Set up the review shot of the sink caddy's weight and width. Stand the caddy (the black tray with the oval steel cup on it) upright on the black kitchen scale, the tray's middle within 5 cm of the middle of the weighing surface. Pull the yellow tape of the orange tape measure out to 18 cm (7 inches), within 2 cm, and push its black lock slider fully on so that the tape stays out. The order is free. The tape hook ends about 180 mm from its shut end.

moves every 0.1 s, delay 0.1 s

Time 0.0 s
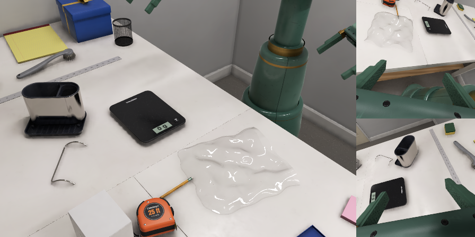C541 R470605515440565453441504581110e465507536 L610621452422561486473487596110e696561512

hold
R500500499
R501500494499497501500
R503500487498493502500
R505499478498488504500
R507498469497484506500
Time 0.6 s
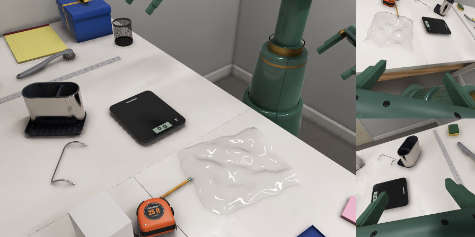C541 R471605512442564450437504578110e466508537 L610621452422561486473487596110e696561512

R510497461495479509500
R513494455494476512500
R516491450493472516500
R521487447492469521500
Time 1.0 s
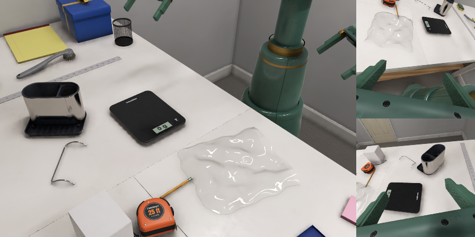C541 R475604496452552430417498556110e466511537 L610621452422561486473487595110e696561512

R525483446491467527500
R529480445489466533500
R533479449487466539500
R537478453485466545500
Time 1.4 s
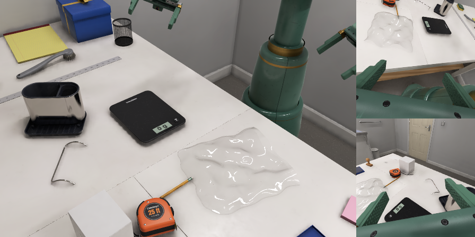C541 R485598472477527407407466514110e469517538 L610621452422561486473487596110e696561512

R540479458482468551500
R541483462480470556500
R540490468478473560500
R539497471474475565500
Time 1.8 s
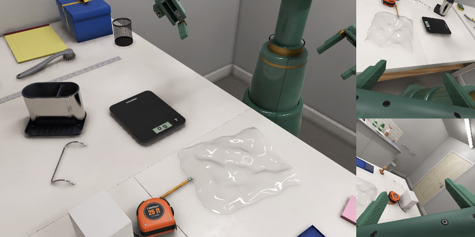C541 R502589453515498401455411495110e472526535 L610621452422561486473487595110e696561512

R534506474472479567500e511523488
R528514474470481570500e512522486
R521521473468483571500e512520482
R512527471467485570500e512518479
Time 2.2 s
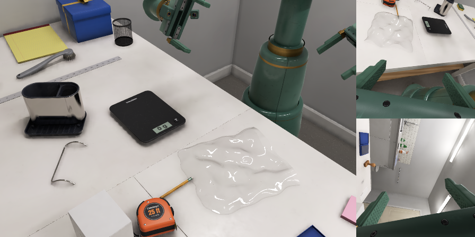C541 R518591441553494415547419535110e477536530 L610621452422561486473487596110e696561512

R503531469467486570500e511517478
R495532466468486568500e511515477
R487531464469486567500e512513476
R480529462471487565500e512511476
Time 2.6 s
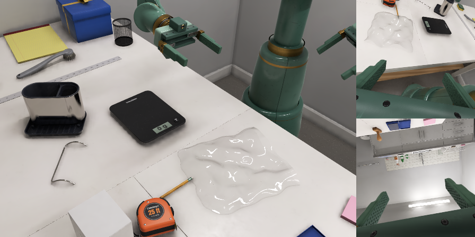C541 R520605427566518427570521568110e483545520 L610621452422561486473487595110e696561512

R474525461473487563500e512509476
R471520462476487561500e511507476
R468515462478486559500e511506476
R468510464482487555500e511505477
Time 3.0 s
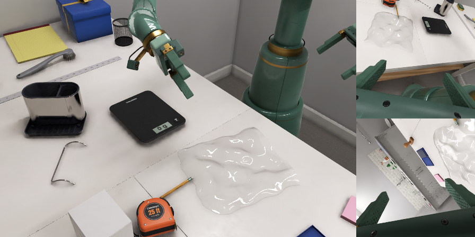C541 R511615412555541427511583554110e488549509 L610621452422561486473487595110e696561512

R469505466484488552500e511503478
R472501470487488547500e510501479
R475499473490488543500e509500480
R478496476492490538500e508500483
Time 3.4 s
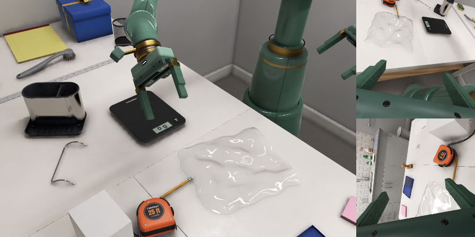C541 R497619395529555422428566520110e493551499 L610621452422561486473487595110e696561512

R481495479494492533500e508500485
R484494483495493529500e507499487
R488494486496493524500e506499489
R491495489498495518500e504499491
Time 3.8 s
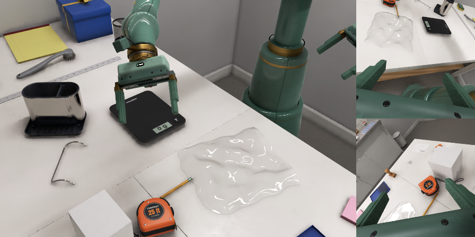C541 R488617385511557418402522501110e497551492 L610621452422561486473487595110e696561512

R494497493499497512500
R496498496499498507500
hold
hold
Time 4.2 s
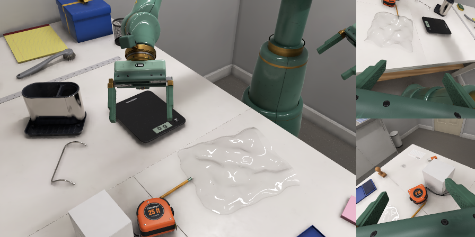C541 R485615381505556417400502495110e498550489 L610621452422561486473487595110e696561512

L488496493499506504500
L476493485498512508500
R500500499500500500500 L469492480498515510500
L466490478498516512500
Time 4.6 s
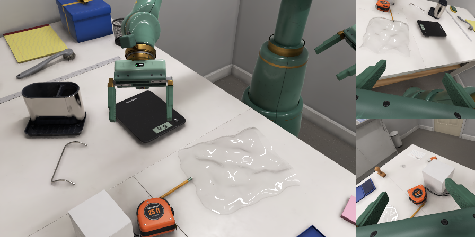C541 R485615381505556417400501495110e498550489 L605620449417556492482488598110e693563505

L465489478498517512500
L465489478497518512500
L467489479497517512500
L468490480498516512500
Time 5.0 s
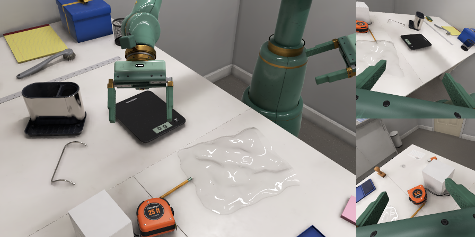C541 R485615381505556417400501495110e498550489 L590616439409540513510490599110e678565486

L473492483498514509500
L480493487498511507500
L490496493
hold
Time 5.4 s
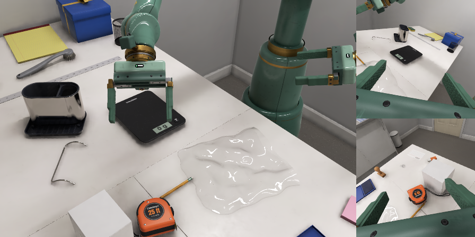C541 R485615381505556417400501495110e498550489 L578612431409526532532497595110e659561468

L501500501500500500500
hold
hold
hold
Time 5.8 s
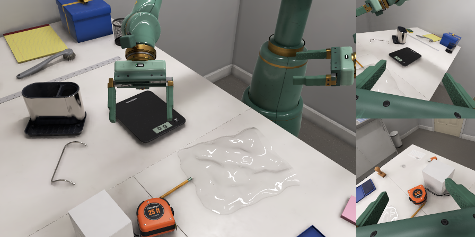C541 R485615381505556417400501495110e498550489 L577611431409525533533497594110e658560467

hold
hold
R501498501e496503503 Le502505503
Re494504504
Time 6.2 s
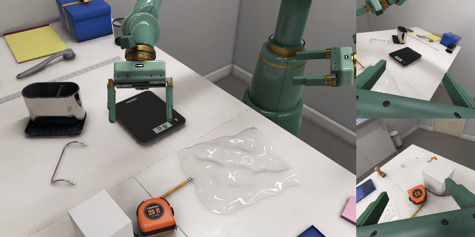C541 R485615381505556417400501495110e498550489 L577611431409525533533497594110e658560467

Re493504504 Le506509503
Re493505504 Le506509503
R501499500e493506504 L500499500e507511503
R501498500e493507505 Le507512503
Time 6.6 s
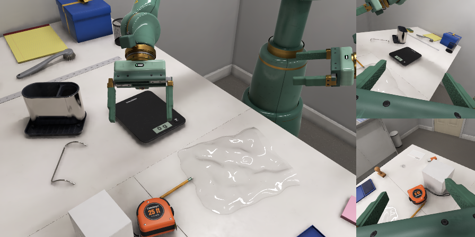C541 R485615381505556417400501495110e495552491 L577612431409526533533497594110e660564468

Re492508505 Le508513503
R501498500e493509505 Le508514502
Re493511505 Le509514502
R501499500499499500500e493512506 Le509516502
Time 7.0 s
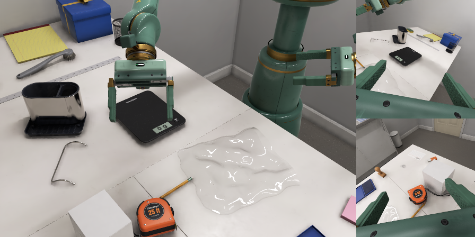C541 R485615381504556417400501495110e492556493 L577611431409526533533497594110e663569469

R501499500e494513506 Le509517502
Re494514506 Le509517501
Re494514505 Le509517500
Re493515505 Le509518500
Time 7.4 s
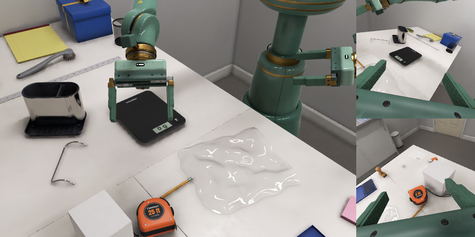C541 R485615381505556417400501495110e489562496 L577611431409526532533497594110e667576470

R501499500e493515505 Le509519499
Re493516504 Le508519499
Re493515504 Le508518498
R501499501e493515503 Le508518497
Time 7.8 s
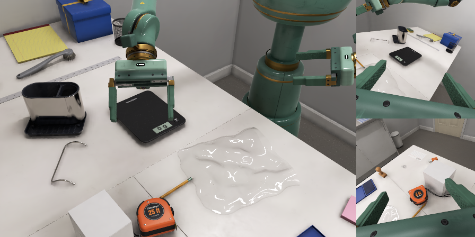C541 R485615381504556417400500495110e486568498 L577611431409526533533497594110e671585470

R501499500500499500500e493515503 L500499501e507519497
Re493514502 L500498500e507518496
R501499500e493514501 Le506517495
Re493514502 Le506517495
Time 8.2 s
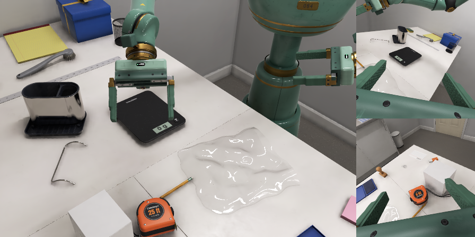C541 R485615381505556417400500495110e483575499 L577611431409526533533497594110e674593468

R501499500e493514501 Le506517495
Re493513500 Le505518495
Re493513500 Le505517494
R501499501e493513500 Le505517493
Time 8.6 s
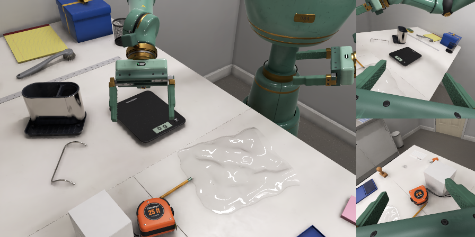C541 R485615381505555417400500495110e480581499 L577611431409526533533497594110e677600466

Re493513500 Le505517493
Re493512499 Le504517493
Re494512498 Le504516493
R501500500e494512498 Le504516492
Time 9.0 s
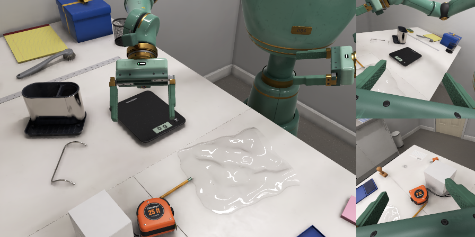C541 R485615381504556417400501495110e477587499 L577611431409526533533497594110e679608463

Re494512498 Le503516492
R501500500500499500500e494512498 Le503516492
Re494512498 Le503516491
Re494511498 Le503515490
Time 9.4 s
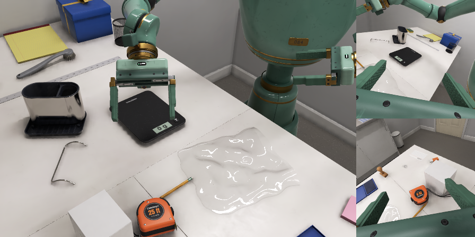C541 R485615381505555417400500495110e475592499 L577611431409526533533497594110e680614459

R501499501e494511497 Le503515490
Re494511497 Le502515490
R501500500e495512497 L500500501e501515490
Re495511496 Le501514490
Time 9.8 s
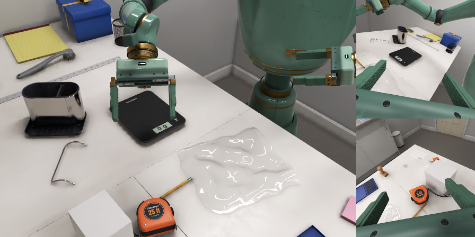C541 R485615381505556417400501495110e472597498 L577611431409526533533497594110e682621455

Re496509497 Le501512491
R501500501e496508497 Le501510492
Re497507498 Le501509493
Re497507497 Le500508494
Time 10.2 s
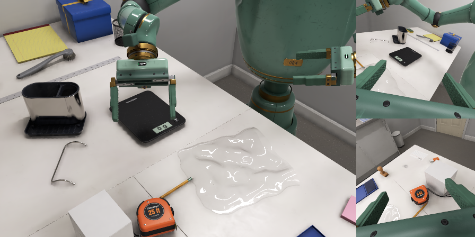C541 R485615381505555417400501495110e470601496 L577611431409526533533497594110e682626450

R500500500e498506497 Le500507494
Re498505498 L500501500e500506495
Re498504498 Le500506496
hold
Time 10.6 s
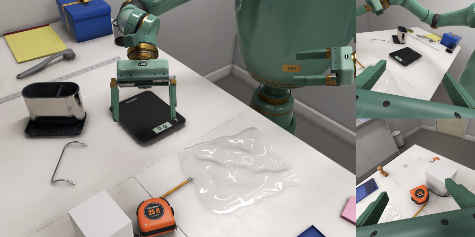C541 R485615381505556417400501495110e469604496 L577611431409526533533497594110e682629448

Re499503499 Le500503497
hold
hold
hold
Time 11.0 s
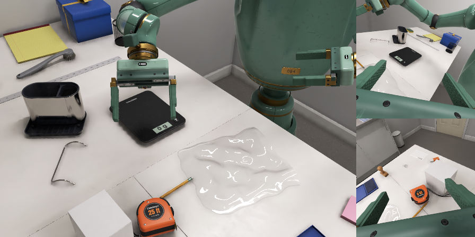C541 R485615381505555417400501495110e468605495 L577612431409526533533497594110e682631446

hold
R502514495502498500500
R502528488503496501500
R503538483503495501500
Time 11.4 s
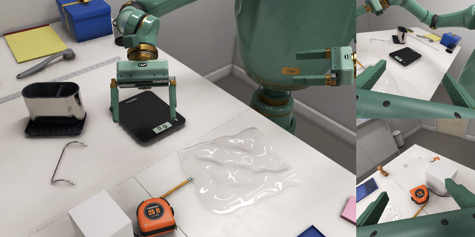C541 R485617380506556418400501494110e469606494 L577611431409525533533497594110e682631446

R503544481503495501497
R504548481503494501500
R504547481504494501500
R503545481504495501500
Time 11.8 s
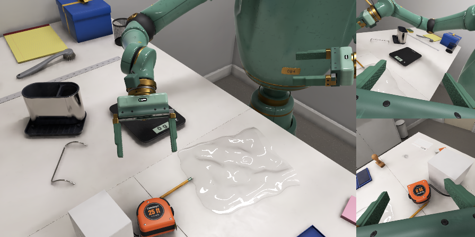C541 R487636372512561422401500485107e475613487 L577612431409526533533497594110e682631447

R503544482504495500500
R503535486503496500500
R502526490502497501500
R500512495
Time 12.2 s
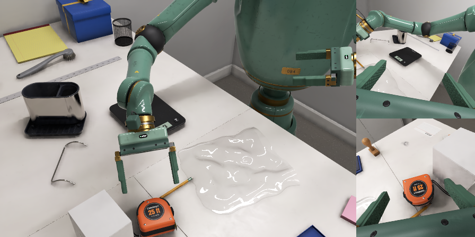C541 R489654364518565427403501476107e482617478 L577612431409526533533497594110e682631446

R501504500
R500500501
hold
R500502499
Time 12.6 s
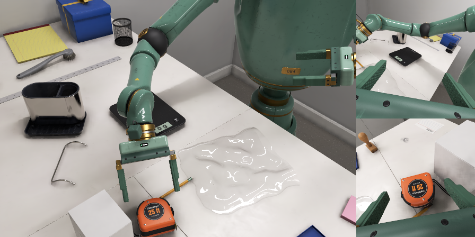C541 R489657363519566427403500475107e484618476 L577612431409525533533497594110e682631447

R502512494
R505522489500499500500
R506528487
R505528487
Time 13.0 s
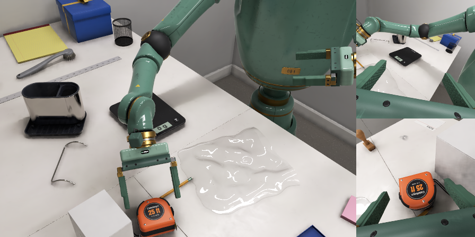C541 R490662361519566428403500474107e487619473 L577612431409525533533497594110e682631447

R504523489
R502517491
R501510495
hold
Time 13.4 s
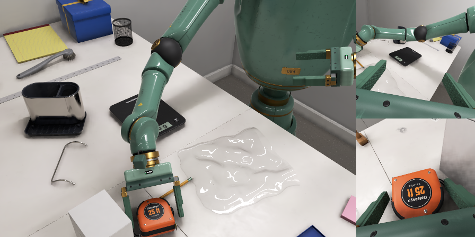C541 R492673355520566428404500473107e495621465 L577612431409525533533497594110e682631447

R500501500
hold
R500499500
R500499500500500500460
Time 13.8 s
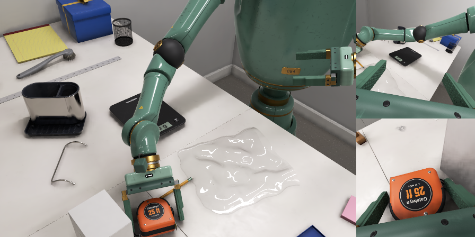C541 R492674355520566427404500474107e496621464 L577612431409525533533497594110e682631447

R500499501500500500460
R500499501500500500460
R500500500500500500490
R500500500500500500490
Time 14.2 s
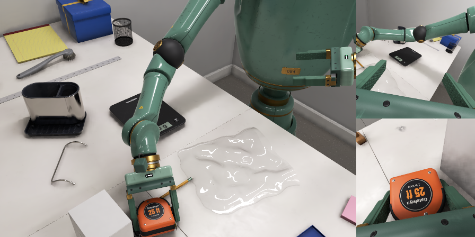C541 R492674355520566428404500474086e496621464 L577612431409525533533497594110e682631447

R500500500500500500490
hold
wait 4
R500482501 L496505501498502498500
R501464501e483496510 L491512501497504496500
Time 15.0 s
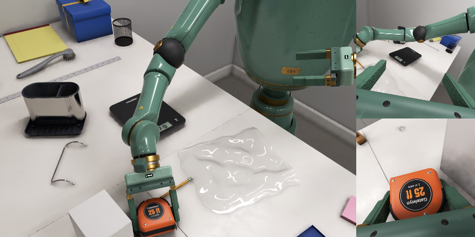C541 R492674355520566428404500474086e496621464 L577612431409525533533497594110e682631447

R502450503e480492511 L487516502496506494500
R504446508499498500500 L485518502495507493500
R511457525499493500500 L483520502495507492500
R519478543499489500500 L482523503495508492500
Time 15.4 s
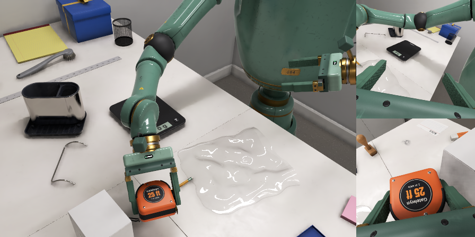C541 R492656356519566428403500474086e488617469 L572618431414534538541499591110e676629442

R523491552499487500500 L482523503494508492500
R524495554500486499500 L483522502494508492500
R525497555501486500500 L483522501494508492500e474494492
R525497555500486500500 L483522501494507492500e473494493
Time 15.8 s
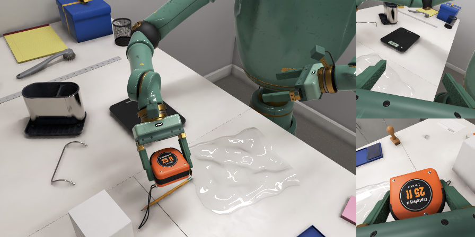C541 R499651374529566431408499460086e476616487 L565627432423546544550501586110e667626437

R525498555500486500500 L483522501494507492500e474493493
R524498554500486500500 L484521501494507492500e474492494
R523499553500487500500 L486519500495507493500
R522498551501487500500 L488516500496506494500
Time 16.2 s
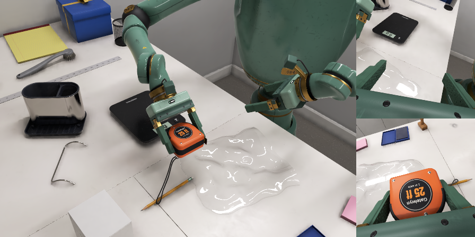C541 R511651401544566439419499441086e469610505 L556638432436560549562501579110e655623435

R519498541501489500500 L491512501496504495500
R513499529500493500500 L493508501497503497500
R507499515500496499500 L496505500
R503498505 L499501500499500499500
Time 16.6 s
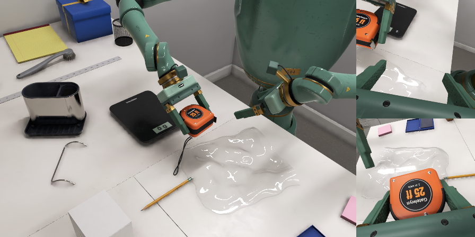C541 R518651419552566446429500430086e464598514 L552644432445567550568500574110e647621434

hold
hold
hold
hold
